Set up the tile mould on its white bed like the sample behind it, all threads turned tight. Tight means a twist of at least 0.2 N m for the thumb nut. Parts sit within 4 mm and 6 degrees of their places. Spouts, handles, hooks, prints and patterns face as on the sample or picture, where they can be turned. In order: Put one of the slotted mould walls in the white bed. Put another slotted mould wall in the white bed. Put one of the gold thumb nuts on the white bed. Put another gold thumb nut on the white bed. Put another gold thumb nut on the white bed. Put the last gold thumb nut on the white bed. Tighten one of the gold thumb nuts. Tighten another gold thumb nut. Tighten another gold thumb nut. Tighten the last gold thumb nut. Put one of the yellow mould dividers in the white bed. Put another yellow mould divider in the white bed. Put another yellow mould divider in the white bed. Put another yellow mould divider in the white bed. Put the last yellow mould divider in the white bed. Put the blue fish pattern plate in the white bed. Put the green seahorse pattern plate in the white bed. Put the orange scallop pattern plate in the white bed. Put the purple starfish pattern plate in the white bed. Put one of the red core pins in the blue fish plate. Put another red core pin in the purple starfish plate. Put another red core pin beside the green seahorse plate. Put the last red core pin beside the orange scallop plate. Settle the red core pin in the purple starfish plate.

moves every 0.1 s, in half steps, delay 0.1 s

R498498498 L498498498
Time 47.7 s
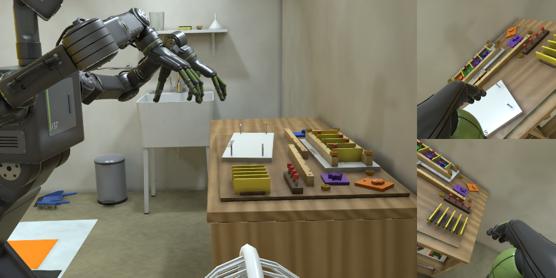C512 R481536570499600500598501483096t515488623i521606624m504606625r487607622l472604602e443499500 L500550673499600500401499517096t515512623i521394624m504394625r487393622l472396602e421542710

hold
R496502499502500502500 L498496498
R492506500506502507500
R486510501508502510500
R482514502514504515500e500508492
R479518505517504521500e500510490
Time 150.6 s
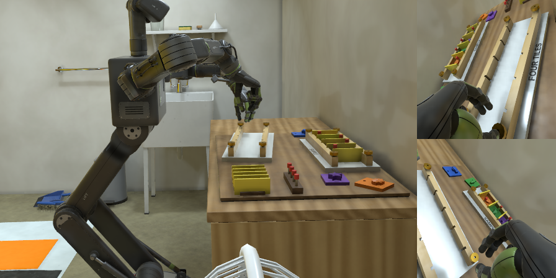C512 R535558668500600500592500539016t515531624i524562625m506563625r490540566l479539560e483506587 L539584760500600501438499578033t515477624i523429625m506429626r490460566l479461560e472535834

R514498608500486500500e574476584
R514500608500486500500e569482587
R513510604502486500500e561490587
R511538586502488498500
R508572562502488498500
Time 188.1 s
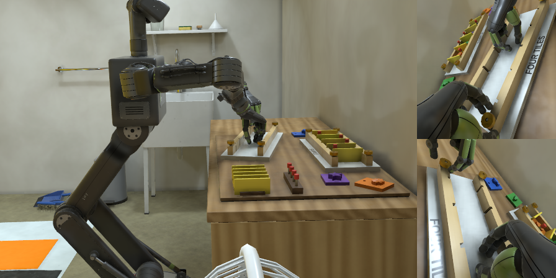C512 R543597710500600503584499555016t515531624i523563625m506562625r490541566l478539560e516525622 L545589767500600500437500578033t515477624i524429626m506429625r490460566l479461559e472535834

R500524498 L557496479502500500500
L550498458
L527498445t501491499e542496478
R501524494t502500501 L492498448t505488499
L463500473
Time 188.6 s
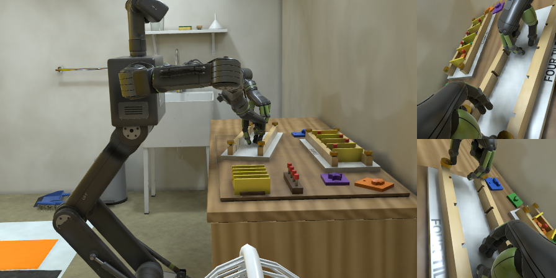C512 R543597710499600503583499555017t514530624i523563625m506562625r490541566l478539560e516525622 L554589760500600501438500578036t511480624i524429626m506429625r490460566l479461559e484536828

Rt501501501 L451500511t501499500
Rt500501501 L459500538t500502500
L483498551
L498500548t497505501
Rt500500501 L503502530t495504501
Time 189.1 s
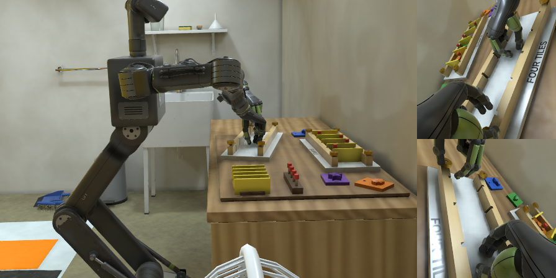C512 R543597710499600503584499555016t515532624i523563625m506562625r490541566l478539560e516525622 L545588763501600501437500578031t519475624i524429626m506429625r490460566l479461559e475535832

L501504512
Lt499500500
Lt501499500
Lt501493500i500506500m500505500
Rt501500500 Li500505500
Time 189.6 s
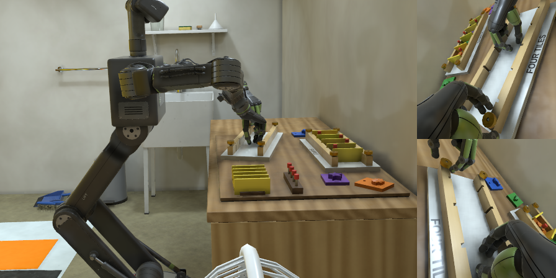C512 R543597710499600503583499555016t514531625i523563625m506562625r490541566l478539560e516525622 L545589767501600501438500578034t514478625i524429626m506429625r490460566l479461559e473535833

Lt501485496i499508498m500507498r500500499l500500499
Lt500495500i500506500m500505500r500500501l500500501
Lt500502500m500500501
Lt501491498i500504499m500505499r500500499l500499500
Lt503475491i498510496m499511495r500500497l500500497
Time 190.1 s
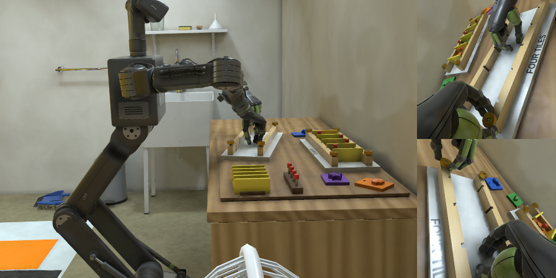C512 R543597710499600503584499555017t515531624i523563625m506562625r490541566l478539560e516525622 L545589767501600501438500578021t515471624i524436626m506434626r490460566l479461560e473535833

Rt501501500 Lt504463482i497516492m499517491l501500497
Lt504465483i497516493r500500497l501500497
Lt504465483i497518493m500518492r500500497l501499497
Lr500500497
Lr500500497l500500498
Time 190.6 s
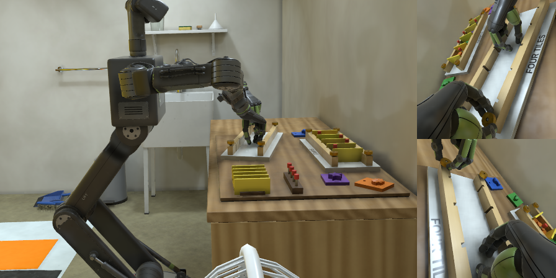C512 R543597710499600503583499555016t515531624i523563625m506562625r490541566l478539560e516525622 L545589767500600501438499578016t516467623i523438624m506435625r490460562l479460556e473535833

Rt502501501 Lt503466484r500500497l500500498
Lt502472488i499514495m498515494
Lt500489497i500505499m499506498r500500501l500499500
Lt500501500i500499500m500499500l500500501
Lt500503500i499497500m501497500
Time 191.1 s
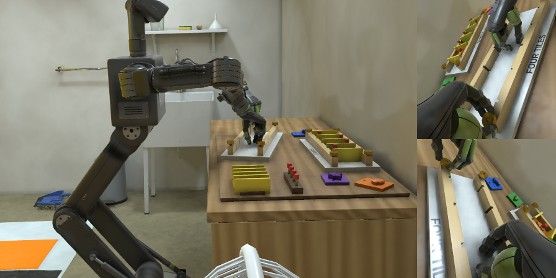C512 R543597710499600503583499555016t515531625i523563625m506562625r490541566l478539560e516525622 L545589767501600501437500578018t516468624i524437625m506435625r491460559l479460553e473535833

Lt500504500i499495500m501495500
Lt500508500i500492500m500493500r500500502l500500502
Lt499507500i500494500m500496500l500501504
Lt499505500i501497500m499499500r500500502
Rt502500500 Lt499501500r500500502
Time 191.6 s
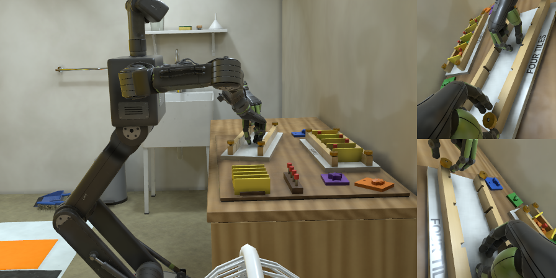C512 R543597710499600503583499555016t515531625i523563625m506562625r490541566l478539560e516525622 L545589767501600501437500578034t516477624i523429625m507428625r491460562l478461557e473535833

Lr500500502l500500502
Lr500500502
hold
Rt502501500 Lr500500502
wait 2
L502500500
hold
L504500499
hold
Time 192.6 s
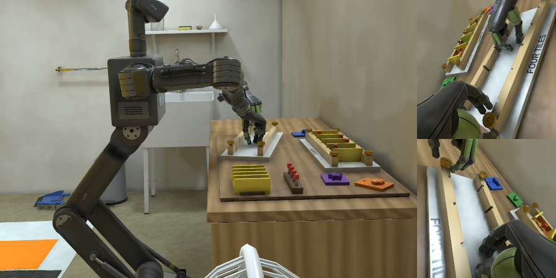C512 R543597710499600503583499555017t515531624i523563625m506562625r490541566l478539560e516525622 L545589767501600501437500578034t515477624i524429625m506429625r491460566l478461559e473535833

hold
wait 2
L500500500498500500500t500495500i500505500m500506500
Lt500489500i500511500m500512500
Lt500492500i500508500m500508500
Rt501501501 Lt501492498i499503499m500503498r499499499l501500499
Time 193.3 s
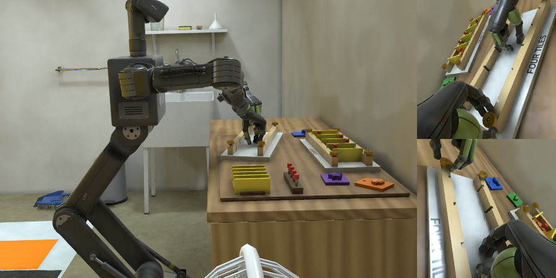C512 R543597710499600503583499555017t515531624i523563625m506562625r490541566l478539560e516525622 L545589767500600500437500578021t515471624i524436625m506435626r491460566l478461559e473536833

L502500500t502479493i498507497m500509495r500500497l501500497
Lt504467485i497514494m499515492
Lt504467484i498516494m499517492r500500497
Lt504466484i498517494m499519492r500500497l501500498
Lt503467485r500500497l501499498
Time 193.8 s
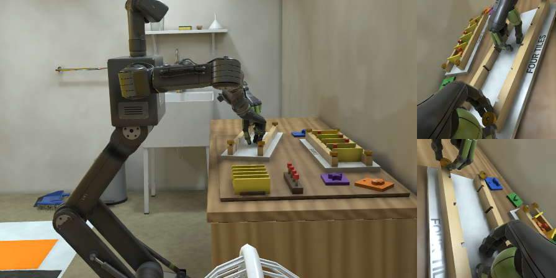C512 R543597710499600503583499555016t515531625i523563625m506562625r490541566l478539560e516525622 L545589767500600500438500578017t516468623i524437624m506435624r490460563l479461557e473536833

Lr500500497l500499498
Lt502473489i498513496m499515494r500500497l500500498
L502498500500504500500t501475490i498511496m499513494l500500498
L504498499500524500500t502472488i498513495m500515493r500499497l500499498
Rt502501500 L503498497500544502500t502469486i497515494m500517492l500499498
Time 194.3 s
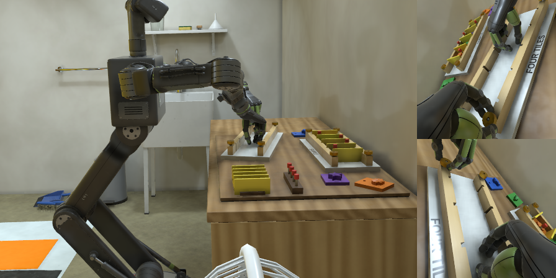C512 R543597710499600503584499555016t515531625i523563625m506562625r490541566l478539560e516525622 L545589767500600500440500580017t516468624i524437625m505436625r491461559l479460553e473536833

L503498497500554500500t501467485i497516494
L502498498500552500500r499499499l500499499
L502498498500532500500
L502498498500512500500r499498499
Lt498470487i499514495m500514494
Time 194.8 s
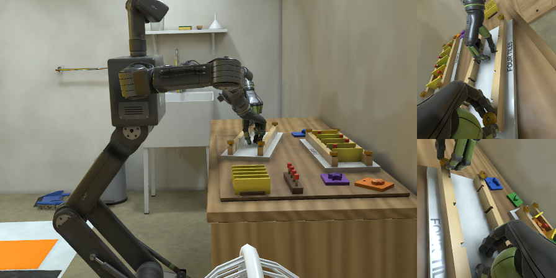C512 R543597710499600503583499555017t515531624i523563625m506562625r490541566l478539560e516525622 L545589767500600500474500597017t518468624i523437625m506437625r490459556l478458551e479537831

Lt498471488
Lt498470487r500499499
Lt499467485i497515495m499516492
L502498498500504500500t500468485i497514495r500499500
L502498498500524500500
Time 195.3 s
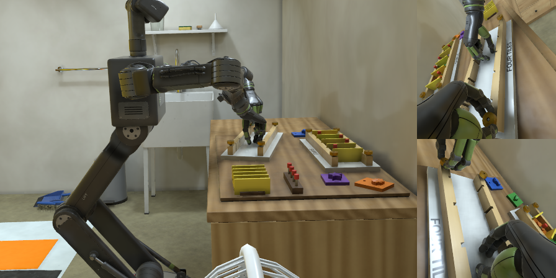C512 R543597710499600503583499555016t515531624i523563625m506562625r490541566l478539560e516525622 L545589767500600500475500597017t516469624i524438625m506436625r490457556l478458551e479537831

L504498499502544500500e535496482
Re503508503 L503498497502554500500t500469486m500516493
L503498497500552500500e543504474
L503498497498534502500
L502498498
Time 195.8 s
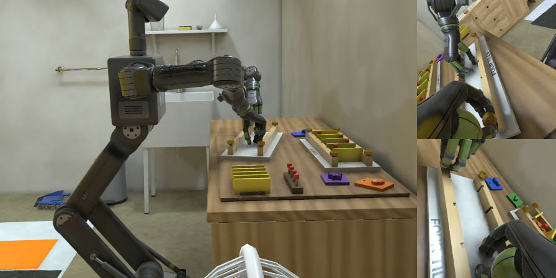C512 R544597710499600503583499555017t515531624i523563625m506562625r490541566l478539560e516524623 L545590767500600500514500599017t517469624i524437625m505437625r490457556l478458551e486537826

hold
Lt498469486m500515493
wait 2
L502498498502524500500
L502498498502548500500t497470486
Rt502502501 L503498497500556500500
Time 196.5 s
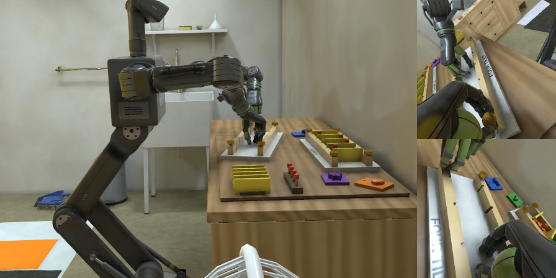C512 R543597710499600503583499555016t515531624i523563625m506562625r490541566l478539560e516524622 L545589767500600500523500597017t516469624i523437625m505437625r490457556l478458551e489538824

L503498497500552500500
L501498496500534500500
Rt502502500
hold
hold
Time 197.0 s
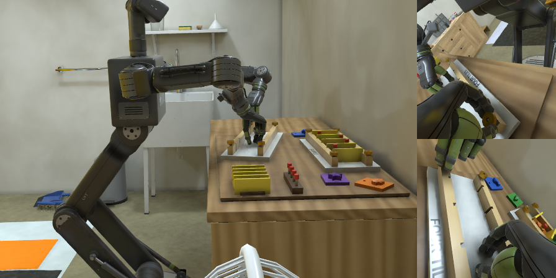C512 R544597710499600503583499555017t515531625i523563625m506562625r490541566l478539560e516524622 L545589767500600500555500584017t516469624i523437625m505437625r490457556l478458551e496539819

L501498496500524500500
L501498496502548500500t496469486m501515493e532490470
L503498495502556500500
Rt502502499 L501498496500554500500
L502498498500534500500
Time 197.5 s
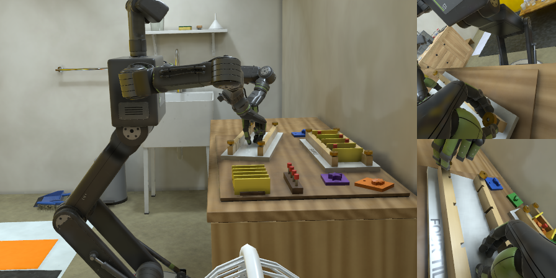C512 R544597710499600503583499555017t515531625i523563625m506562625r490541566l478539560e516524622 L546589767500600501575499566017t518469624i523437625m506437625r490457556l478458551e501538814

L502498498500514502500t493469486m500514494
L500498498
Lt491469486m500513494
hold
hold
Rt501503500 L500498498502526498500
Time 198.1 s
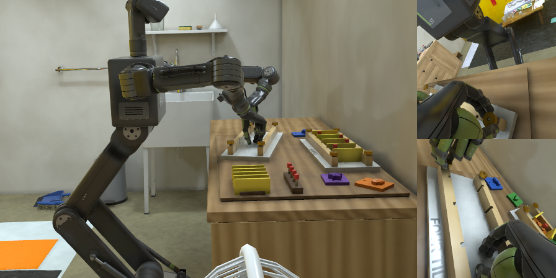C512 R544597710499600503583499555017t515531624i523563625m506562625r490541566l478539560e516525622 L546589767499600500584500555017t518469624i523436625m506437625r490457556l478458551e504538811

L500498498502548498500e523484474
Rt501503501 L498498500500556502500t501472488e526470470
L499498506500554502500t509480493i497520493m499512495e522466472
L504498507500534500500t512493499i498515495
L506500509t511495500i498514496
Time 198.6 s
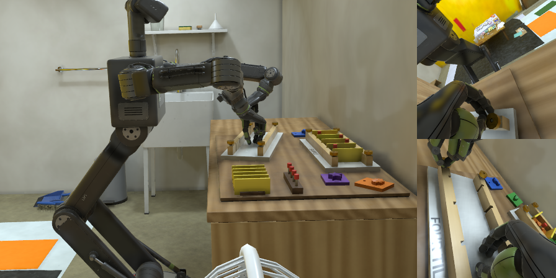C512 R543597710499600503583499555015t516533624i523563625m506562625r490541566l478539560e516525622 L545589766500600500599500517000t506448615i523439625m506443623r490457556l478458551e509534805

Lt510497500i498513496m499509496
L506502509502500500500t510501502i499511497m499508497
Rt500500501 Lt509505504i499509498m500506498
Rt500499500 Lt509508505i500507498m500505498
Lt507509505i499506498m500504498
